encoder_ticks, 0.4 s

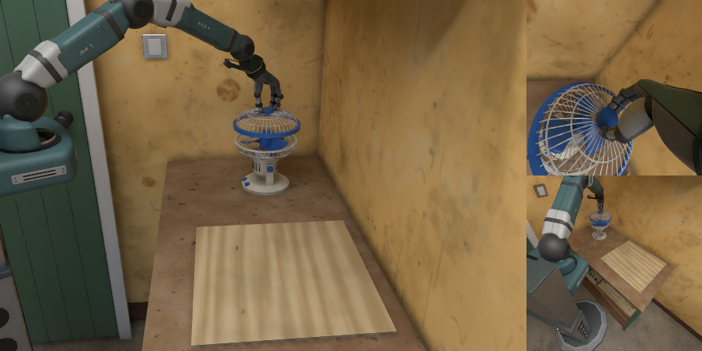R joints -8 53 65 25 0, 787 116 293, -1 -1 -100, 99 14 -1, 36, tips 15 21 124, 24 72 125, 7 72 125. Torso joints 778. Base. Camera -33 -1189 777, 47 77 -43, 85 -52 1
1958,2651,2788,2337,2043,36,15,21,124,24,72,125,7,72,125,778,0,0,2048

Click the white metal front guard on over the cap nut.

1943,2697,2762,2313,2049,21,18,49,116,22,57,122,6,59,121,778,0,0,2048
